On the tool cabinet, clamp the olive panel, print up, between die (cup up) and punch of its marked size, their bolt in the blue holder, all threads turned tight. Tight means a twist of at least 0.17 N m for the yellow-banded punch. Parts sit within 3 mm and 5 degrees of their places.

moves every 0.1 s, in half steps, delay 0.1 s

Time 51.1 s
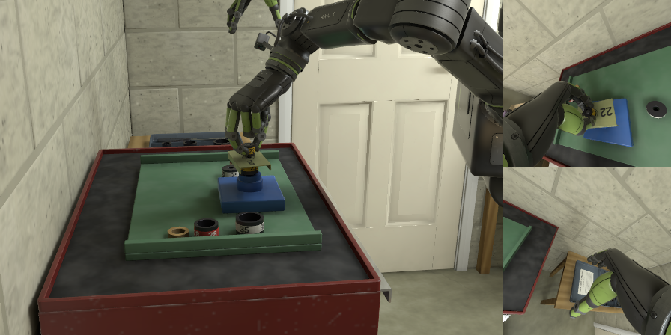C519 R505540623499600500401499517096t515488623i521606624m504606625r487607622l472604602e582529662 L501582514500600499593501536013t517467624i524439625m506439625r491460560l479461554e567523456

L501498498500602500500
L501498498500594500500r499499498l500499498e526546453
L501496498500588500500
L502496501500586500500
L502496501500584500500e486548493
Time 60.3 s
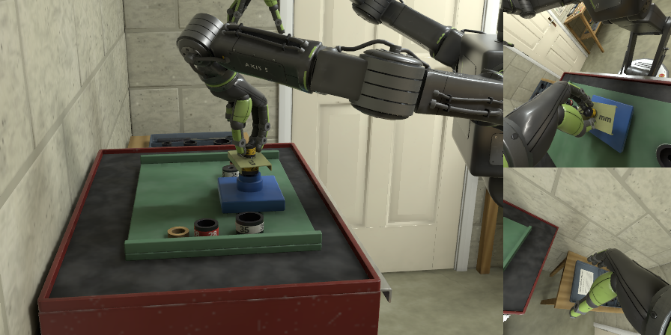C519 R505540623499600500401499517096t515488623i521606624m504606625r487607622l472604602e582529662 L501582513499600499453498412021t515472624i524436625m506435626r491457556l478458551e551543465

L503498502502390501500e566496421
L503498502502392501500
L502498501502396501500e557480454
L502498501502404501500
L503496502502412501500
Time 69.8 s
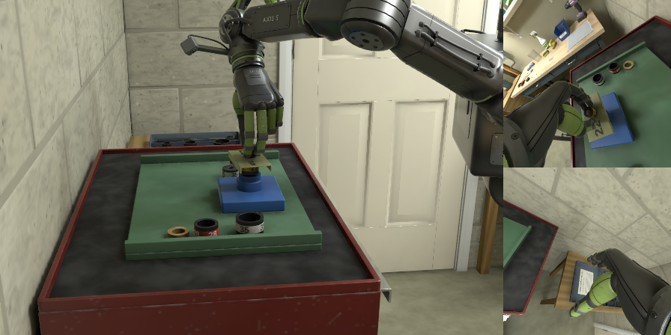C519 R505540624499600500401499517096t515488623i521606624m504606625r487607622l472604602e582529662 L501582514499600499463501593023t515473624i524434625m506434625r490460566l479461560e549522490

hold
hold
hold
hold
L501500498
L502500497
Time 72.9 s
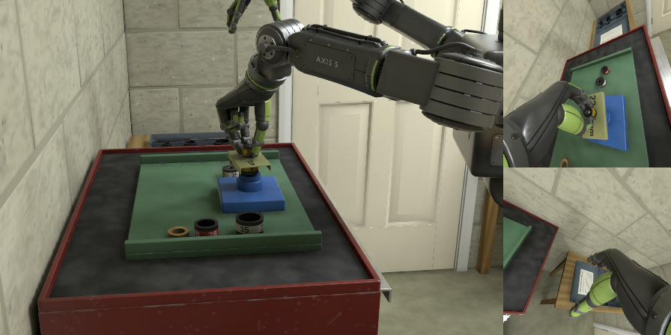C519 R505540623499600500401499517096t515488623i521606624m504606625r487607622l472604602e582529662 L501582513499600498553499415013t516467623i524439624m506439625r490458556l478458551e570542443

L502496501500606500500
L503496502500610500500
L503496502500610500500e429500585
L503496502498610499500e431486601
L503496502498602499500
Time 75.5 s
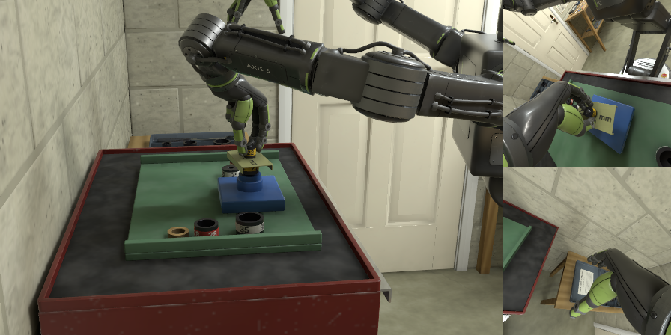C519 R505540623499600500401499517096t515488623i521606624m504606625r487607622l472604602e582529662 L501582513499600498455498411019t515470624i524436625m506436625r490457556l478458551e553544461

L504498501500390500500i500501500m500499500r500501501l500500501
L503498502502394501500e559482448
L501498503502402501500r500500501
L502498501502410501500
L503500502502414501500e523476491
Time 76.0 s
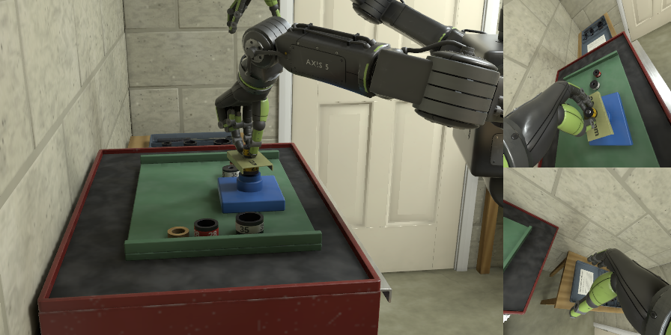C519 R505540623499600500401499517096t515488623i521606624m504606625r487607622l472604602e582529662 L501582513499600499550499413020t515470624i524436625m506435625r490458557l478458552e569541444

L503498502502414501500
L502496501500414500500
L502498501500410500500e478478526
L501498503500402500500e463482538
L501498503502396501500
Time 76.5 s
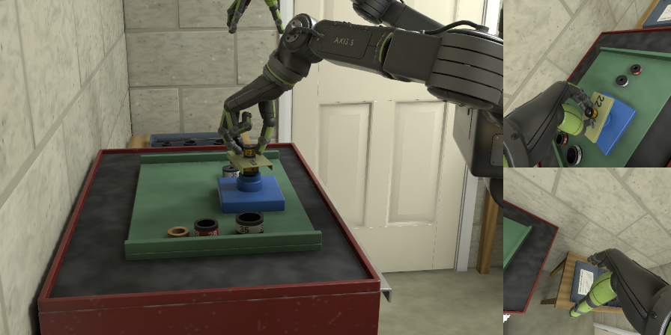C519 R505540623499600500401499517096t515488623i521606624m504606625r487607622l472604602e582529662 L501582513499600499597500477020t515471624i524436625m506435625r490457557l478458552e571535446

L501498503501392503500
L503498502499390502500e449454588
L503498502500388500500e452454598
L502496501500388500500
L503500499501390498500e458486592
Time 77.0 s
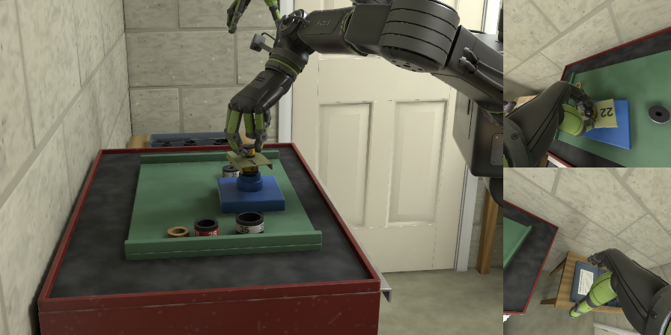C519 R505540623499600500401499517096t515488623i521606624m504606625r487607622l472604602e582529662 L501582514498600500572501570020t515471624i524436625m506435625r490457557l478458552e558525465

L504500501501390498500e468486592
L504498501500390500500e474490586
L504498501500398500500e479496575
L503498499502416501500e484502557
L501498498502442501500
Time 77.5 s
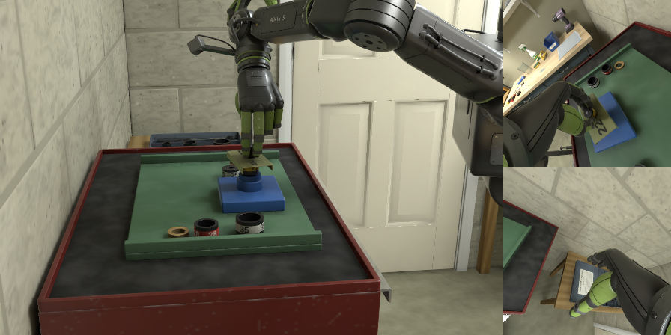C519 R505540624499600500401499517096t515488623i521606624m504606625r487607622l472604602e582529662 L501582513499600499478501597020t515471624i524437625m506435625r490457557l478458552e550522487

L501498498500474500500r500501501l500501501
hold
hold
Ll501500500
L503498499
hold
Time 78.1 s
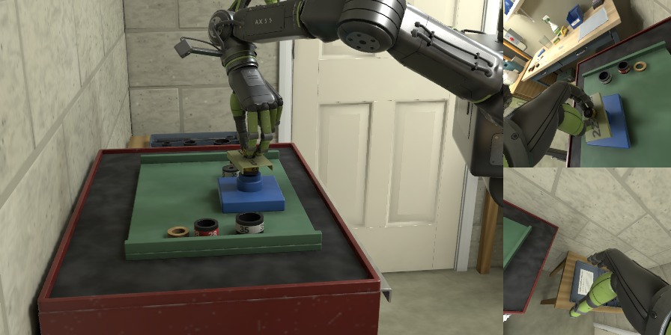C519 R505540624499600500401499517096t515488623i521606624m504606625r487607622l472604602e582529662 L501582513499600499453501588020t515471624i524437625m506435625r490458558l478459553e549523492

hold
L501500498
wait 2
L504498498
Lt500496501i500502501m500504501r500501508l501502507
hold
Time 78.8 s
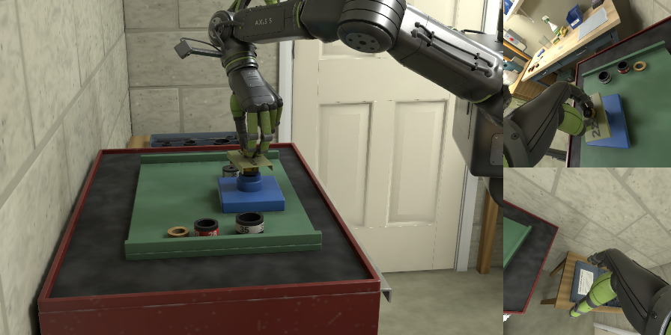C519 R505540624499600500401499517096t515488623i521606624m504606625r487607622l472604602e582529662 L501583513499600499453501588020t515471624i524437625m506435625r490458558l478459553e549523491

L503496499500504500500t500501500i500503500m500504500
L503496499500522500500t501495498i499500499m500501498r500500501l500500501
L503498499500546500500t501488496i499503498m500503497r500500497l500500498
L504498498500574500500t501484495i499504498m500504497e521478468
L504498498500596500500t501482494i499508498m500508497r500500497l501500497
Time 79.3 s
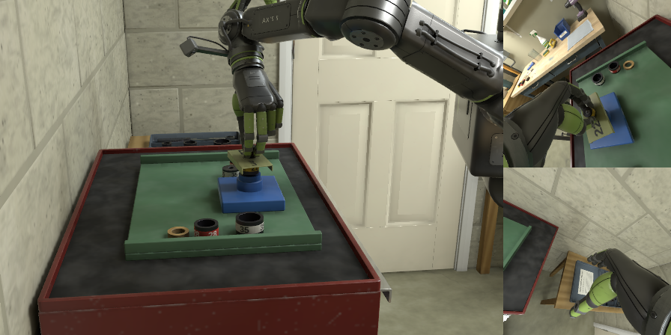C519 R505540624499600500401499517096t515488623i521606624m504606625r487607622l472604602e582529662 L501583513499600499485501599014t516467624i524438625m506438625r490459564l479461558e551520487

L504496498500606500500t501483494m500508497r500500497
L501496498498610499500t500483494i499509497m500509496l501499498e536488428
L501498498497610501500t500482494i498510497m500509496r500500497l501500498
L503498499500610500500l500500498e535530403
L501496498500610500500r500499497l500500498
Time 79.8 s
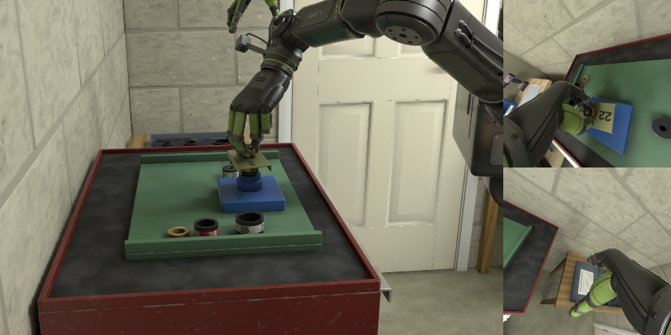C519 R505540624499600500401499517096t515488623i521606624m504606625r487607622l472604602e582529662 L501583514499600499571501571013t516467624i524438625m506438624r490459560l479460555e559518471

L499496497500608500500
L501496498498604499500i499509497r500499497l500499498
L501496498498602499500
L501496498500596500500e531542453
L501496498503588499500t499482494r500499499l500499499
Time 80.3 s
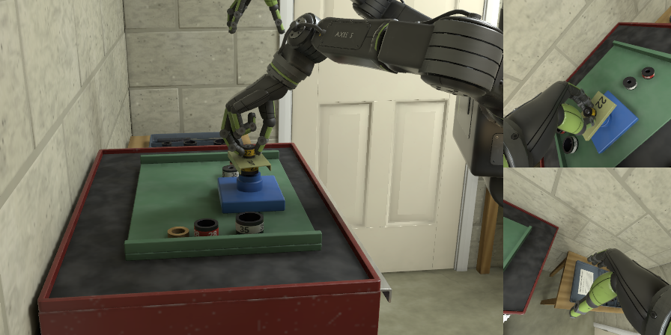C519 R505540623499600500401499517096t515488623i521606624m504606625r487607622l472604602e582529662 L501582514499600498598500479013t516467624i524438625m506438624r490459557l478459552e570531448

L502496501501584498500
L500496500501584498500
L500496500501586498500
L502496501501588498500
L502496501501592498500t499483494i499508497m500508497r499499499
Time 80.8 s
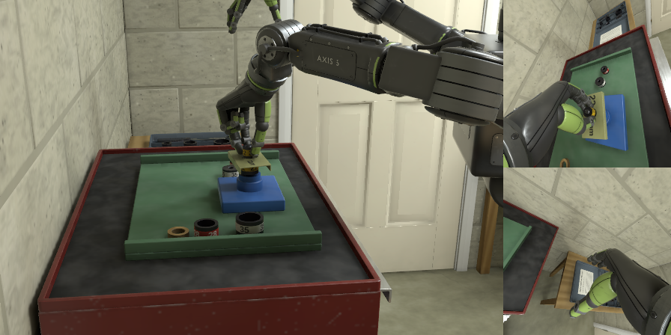C519 R505540623499600500401499517096t515488623i521606624m504606625r487607622l472604602e582529662 L501583513499600499553499415013t516467624i524438625m506438624r490458556l478459551e571540443

L502496501500598500500
L503496502500606500500e435504565
L503496502500610500500t499484494i498507498
L503496502500610500500
L503496502498604499500e438500601
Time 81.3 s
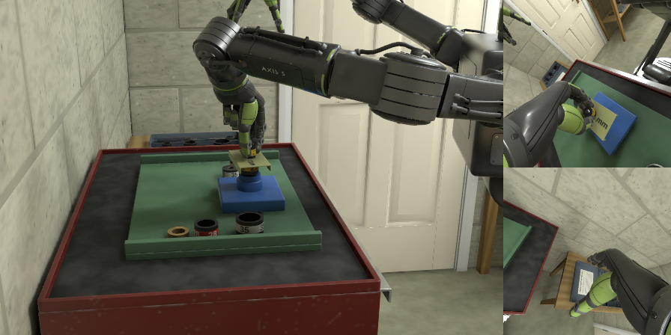C519 R505540623499600500401499517096t515488623i521606624m504606625r487607622l472604602e582529662 L501583513499600500460499408013t515467624i524438625m506438625r489457556l478458551e556543457

L503496502497590501500
L504496501497566501500
L504496501498534499500
hold
hold
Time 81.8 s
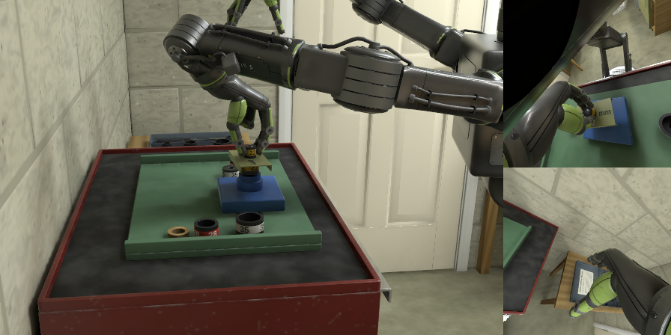C519 R505540624499600500401499517096t515488623i521606624m504606625r487607622l472604602e582529662 L501583513500600500415500447014t515467624i524438625m506438625r489457556l478458551e546544475

hold
hold
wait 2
L503494502
hold
hold
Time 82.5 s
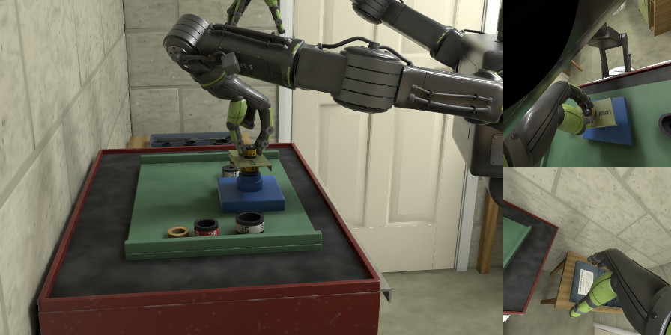C519 R505540623499600500401499517096t515488623i521606624m504606625r487607622l472604602e582529662 L501583513500600499415499447014t515467624i524438625m506438625r489457556l478458551e545544476

Lt499486495i499507498m499507497
L504494501499496502500t499494498i500503499m500503499
L504494501499478502500t500501500i500499500m500499500e508494484
L503494499502454501500t500503500i500497500m501497500
L504496498502424501500i500497500
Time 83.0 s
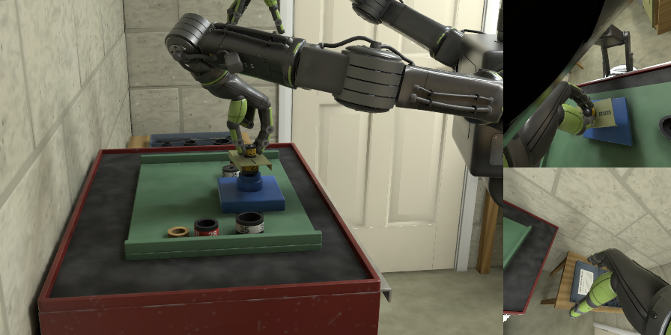C519 R505540623499600500401499517096t515488623i521606624m504606625r487607622l472604602e582529662 L501582514499600499419498441015t515468624i524438625m506437625r489457556l478458551e546543474

L503496499502402501500e549498415
L503496499502392501500m500499500
L503498499500390500500i500501500
L503500499502392501500t500502500i499500500r500501504l500501502e565492430
L503500502502394501500l500500503
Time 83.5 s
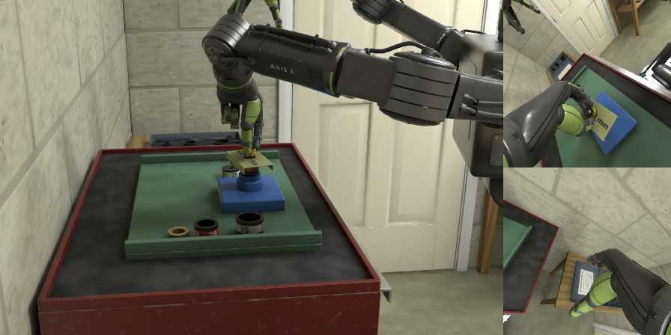C519 R505540623499600500401499517096t515488623i521606624m504606625r487607622l472604602e582529662 L501582513499600498495498400020t515470624i524435625m507434625r489457556l478458551e560543452

L503498502502402501500i500499500r500501503l500501503e550476464
L502498501502410501500r500500502l500500503
L502498501502414501500r500500502l501502503
L502498504502414501500l501501504
L503498502500414500500r500500502l501501503
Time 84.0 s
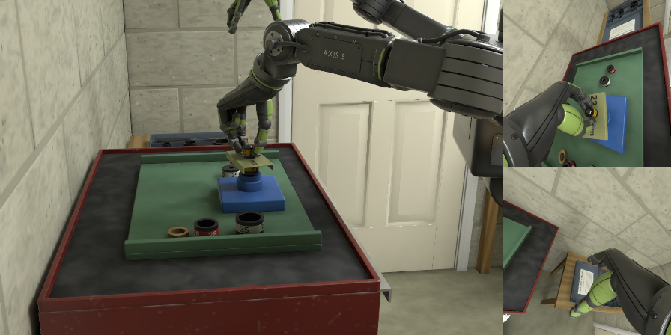C519 R505540623499600500401499517096t515488623i521606624m504606625r487607622l472604602e582529662 L501582513499600499575500434022t515472624i524434625m507434625r490458560l478460556e572537443

L502498501500410500500r500500502e479480524
L502498501500402500500r500500502l501500502e460494536
L501498503502396501500r500500502
L501498503501392503500
L503498502500390500500e449456588
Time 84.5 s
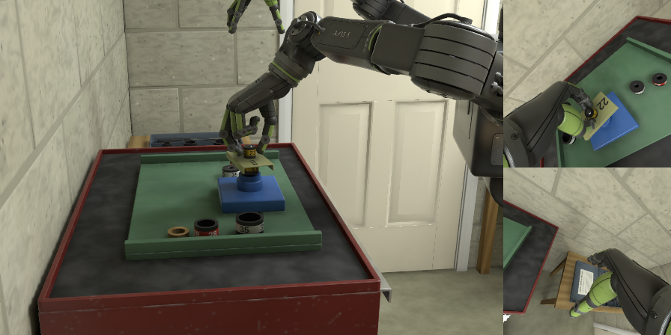C519 R505540623499600500401499517096t515488623i521606624m504606625r487607622l472604602e582529662 L501582514499600500597501525022t514472624i524434625m507434625r490458564l479461560e563530455

L503498502500388500500r500501501e452456598
L503498502500388500500
L504500501501390498500e459482595
L503500499501390498500r500501501e467484593
L503496499500390500500e472492587
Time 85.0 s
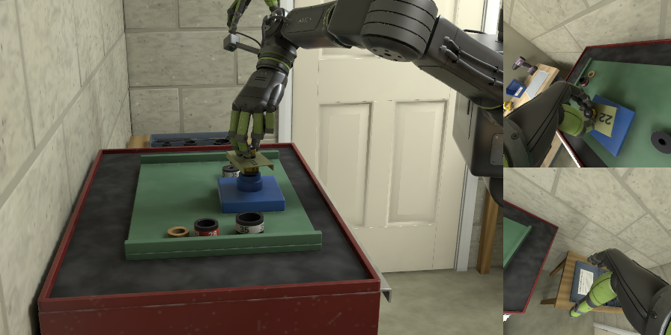C519 R505540624499600500401499517096t515488623i521606624m504606625r487607622l472604602e582529662 L501582514499600500537501593023t514472624i524434625m507434625r490459565l479461560e554523474

L504498501500398500500e478500574
L504498501500414500500e484504557
L503498499502442501500
L501498498502476501500
hold
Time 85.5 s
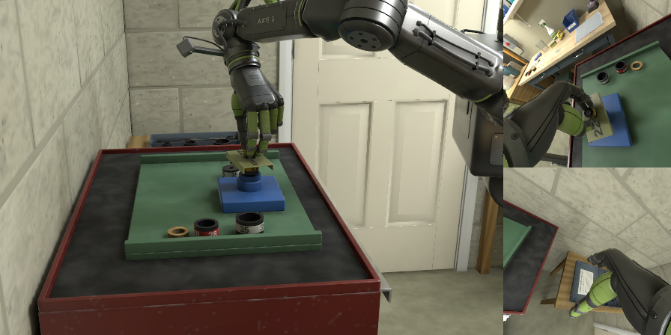C519 R505540624499600500401499517096t515488623i521606624m504606625r487607622l472604602e582529662 L501582514499600499455500589023t514472624i524434625m507434625r490460566l479461560e549522491

L503498499500500500500
hold
hold
hold
hold
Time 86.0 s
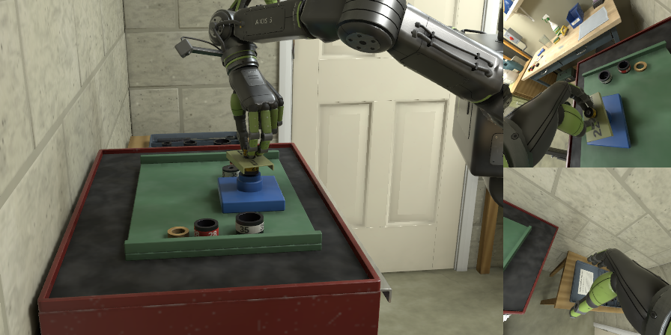C519 R505540624499600500401499517096t515488623i521606624m504606625r487607622l472604602e582529662 L501582514499600499453500588023t514472624i524434625m507434625r490460566l479461560e549523491

L502500497
hold
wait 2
Lt501496500i500504500m500505500
L503500499500504500500
L503500499500522500500i500504500
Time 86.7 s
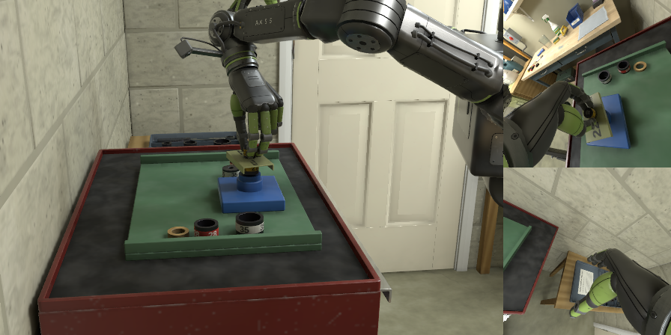C519 R505540624499600500401499517096t515488623i521606624m504606625r487607622l472604602e582529662 L501583513499600499453500588019t515471624i524436625m507436625r490460566l479461560e549523491

L503498499500546500500i499500500m499501500
L501496498500574500500t500491497i499503499m499503498r500500498l500500498e520476473
L501498498498598499500t501484495i499506498m499506497r500500497
L504498498497608501500t501482494i499508497m500508496l501500497
L502498497500608500500t500483494i499508497m500509496r500500497e537490426
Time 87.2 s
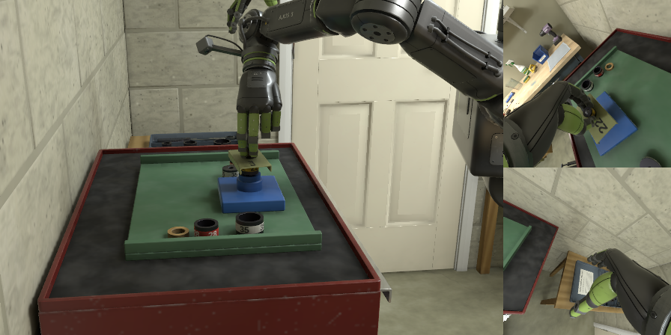C519 R505540624499600500401499517096t515488623i521606624m504606625r487607622l472604602e582529662 L501583514499600499516501599014t516468623i523438625m506438625r490460564l479461558e553519484

L501496498500610500500t499482494i499509497m500510496r500500497l501499497
L501496498498610499500e535530403
L501498498498610499500r500500497l500500498
L501498498500608500500r500499497l500500498
L501496498500604500500
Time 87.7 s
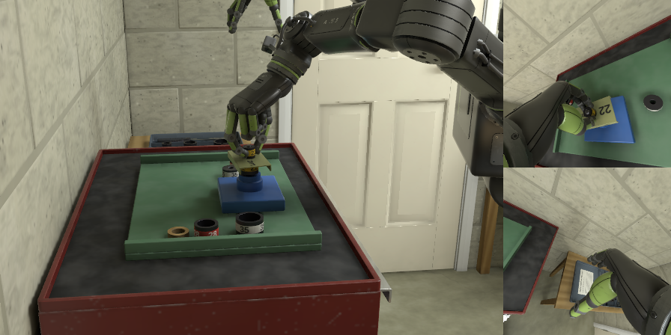C519 R505540623499600500401499517096t515488623i521606624m504606625r487607622l472604602e582529662 L501583514499600499593501536013t517467624i524439624m506439625r490460560l479460555e563523460

L501496498500602500500t498482494i498508498r500499498l500499498e539546437
L501496498500596500500
L501496498501588498500r500499498l500499498
L500496500501584498500
L500496500501584498500
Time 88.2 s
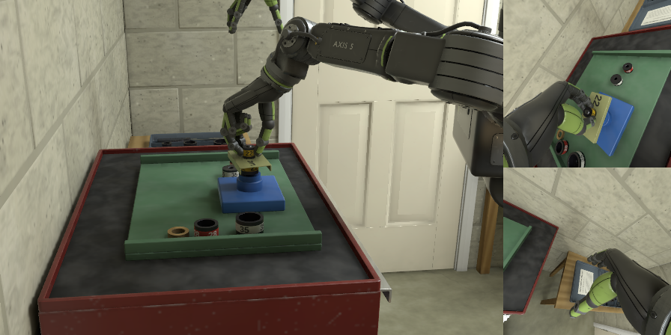C519 R505540623499600500401499517096t515488623i521606624m504606625r487607622l472604602e582529662 L501583513499600499582500442013t516467624i523439625m506439625r490458557l478459552e572537443

L500496500501586498500t497484494i499508497m500508496r500499499l500499499
L502496501501588498500
L502496501501592498500
L502496501501598498500
L503496502501606498500e434504567
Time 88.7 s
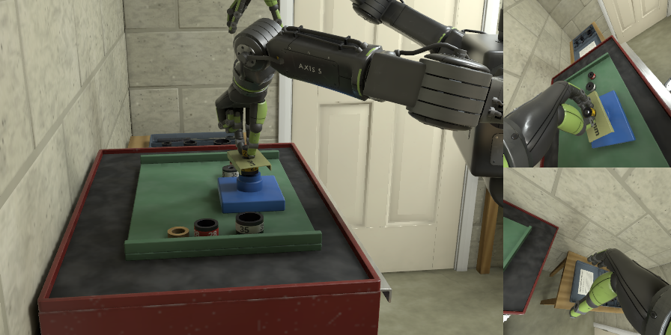C519 R505540623499600500401499517096t515488623i521606624m504606625r487607622l472604602e582529662 L501583513498600499520499402013t515467624i524439625m506438625r490458556l478458551e566542446

L503496502499610497500t499483494m500510496
L503496502498610499500
L505496503499606497500e438498601
L505496503499592497500
L503496502498566499500
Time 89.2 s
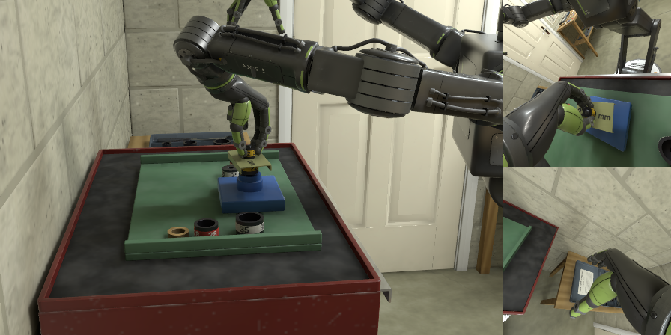C519 R505540623499600500401499517096t515488623i521606624m504606625r487607622l472604602e582529662 L501583513498600500429499429013t514467624i524439625m507438625r490457556l478458551e550543467

L504496501498534499500
L504496501t499484495i499507498m499509496r499499500
Lt499489497i499504499m499507498
Lm499507497
hold
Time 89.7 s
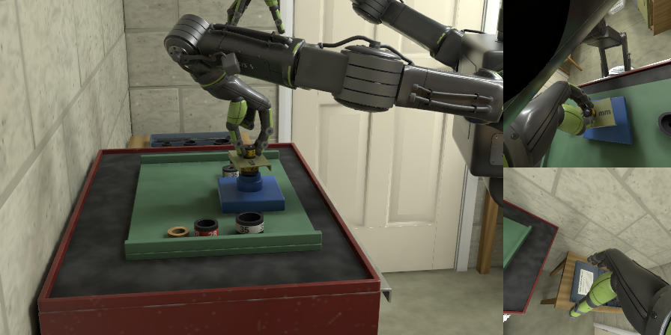C519 R505540623499600500401499517096t515488623i521606624m504606625r487607622l472604602e582529662 L501583513499600499415499447014t514467624i524439625m506438625r490457556l478458551e546543475

hold
L503496502
hold
hold
L505494503t499491497i499504499m500505498
L505494503500496500500t500496499i500501499m500502499
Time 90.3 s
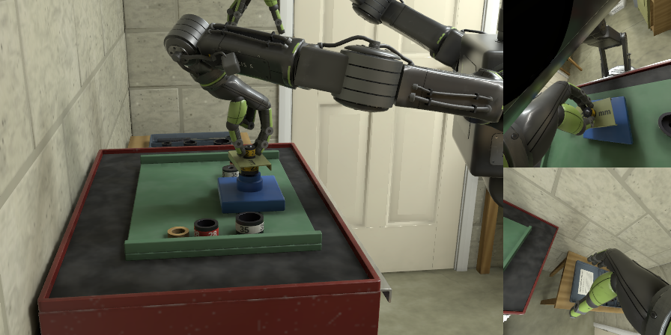C519 R505540623499600500401499517096t515488623i521606624m504606625r487607622l472604602e582529662 L501583513499600499415499447014t514468624i524439625m506438625r490457556l478458551e545543476

L503494502500478500500t500501500i500499500m500499500
L504494501500454500500t500503500i500497500m500497500e517498463
L504496498502424501500t500503500i500497500
L504496498502402501500e551500412
L503496499502392501500m500499500
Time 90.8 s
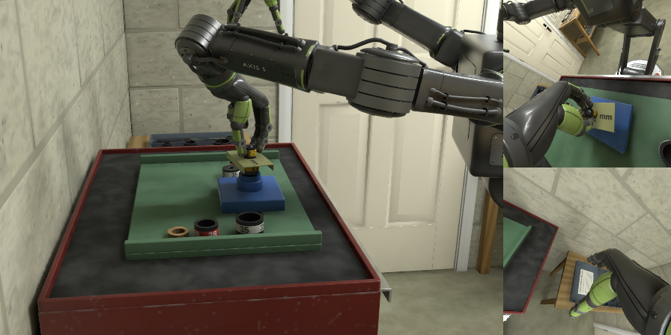C519 R505540624499600500401499517096t515488623i521606624m504606625r487607622l472604602e582529662 L501582514499600499446498416021t514471624i524436625m506435625r490457556l478458551e550543467

L503498499500390500500r500501501l500501501e566496419
L502500501502390501500r500502504l501502503
L502498501502394501500t501501500l500501503e560484446
L502498501502402501500l501501503
L503498502502410501500i500499500r500501506l501501505e535474480
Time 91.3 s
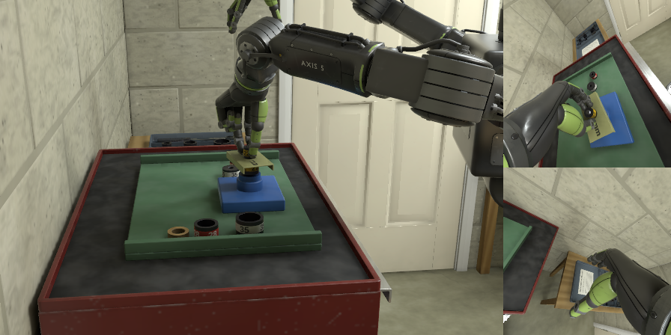C519 R505540623499600500401499517096t515488623i521606624m504606625r487607622l472604602e582529662 L501582513499600499542499409022t514472624i524435625m506434625r490459559l478459553e567541446

L503500502502414501500
L501496503500416500500l501501504
L502498501500416500500r500500502l500500502
L502498501499412502500r500500502e478490522
L502498501501404503500l500500501e462494535
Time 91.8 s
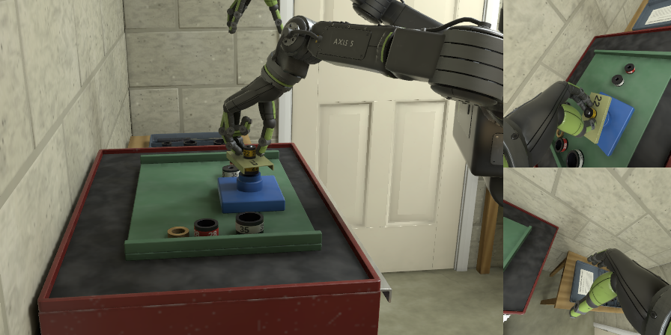C519 R505540623499600500401499517096t515488623i521606624m504606625r487607622l472604602e582529662 L502582514500600499594500467023t515472624i524434625m506434625r490460565l479461559e572534444

L501498503502398501500
L501498503502394501500
L503498502500390500500
L503498502500388500500e449458598
L503498502500388500500
